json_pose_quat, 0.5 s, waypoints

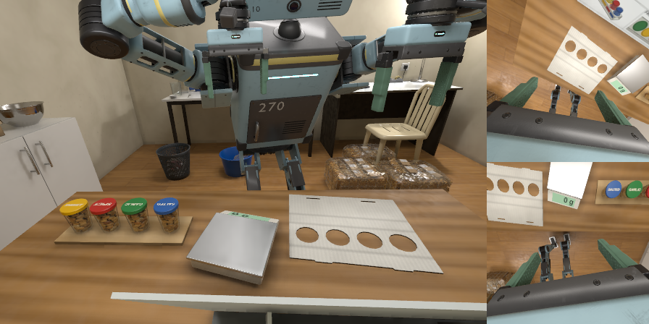R 378 -209 297, 0 0 -100, 0 -100 0, 110. L 546 80 280, 0 0 -100, 0 -100 0, 110. Base. Camera 912 -284 377, -89 13 -44, 17 98 -5
{"right": {"position": [0.378, -0.209, 0.297], "rotation": [0.001, -1.000, 0.000, 0.000], "gripper": 0.110}, "left": {"position": [0.546, 0.080, 0.280], "rotation": [0.000, -1.000, 0.000, 0.000], "gripper": 0.110}, "base": [0.000, 0.000, 0.000]}

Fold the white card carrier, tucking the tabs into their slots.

{"right": {"position": [0.389, -0.190, 0.277], "rotation": [0.005, -0.999, -0.011, -0.030], "gripper": 0.070}, "left": {"position": [0.553, 0.075, 0.261], "rotation": [0.000, -0.999, -0.051, 0.000], "gripper": 0.070}}
